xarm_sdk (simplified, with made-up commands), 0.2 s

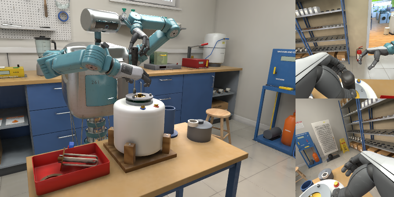R 596 -4 1091, -58 58 -57, 71 71 0, 46, tips 15 16 124, 21 77 126, 4 77 125. L 428 72 1200, 23 -49 -84, -90 -43 0, 41, tips 15 -19 124, 21 -74 125, 4 -75 125. Base. Camera 1330 -410 1243, -82 51 -26, 52 85 3
right.set_servo_cartesian([595.7, -3.7, 1090.7, 179.7, -55.0, 135.4])
right.set_gripper_position(404)
right.move_thumb(15.1, 16.4, 124.4)
right.move_index(21.1, 77.1, 125.8)
right.move_middle(3.7, 76.9, 125.3)
left.set_servo_cartesian([427.6, 72.0, 1199.7, 179.8, -32.7, -64.6])
left.set_gripper_position(361)
left.move_thumb(15.2, -18.8, 123.8)
left.move_index(21.2, -74.2, 125.0)
left.move_middle(4.0, -74.8, 125.2)
base.move(0.0, 0.0, 0.0)

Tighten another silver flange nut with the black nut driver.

right.set_servo_cartesian([596.0, -3.9, 1090.7, 179.7, -55.0, 135.4])
right.set_gripper_position(407)
right.move_thumb(15.2, 15.9, 124.3)
left.set_servo_cartesian([428.1, 70.8, 1198.9, 179.7, -32.7, -40.6])
left.move_thumb(15.0, -18.2, 123.7)
left.move_index(20.5, -74.9, 125.0)
left.move_middle(3.3, -75.6, 125.2)
base.move(-0.1, -0.2, 0.0)
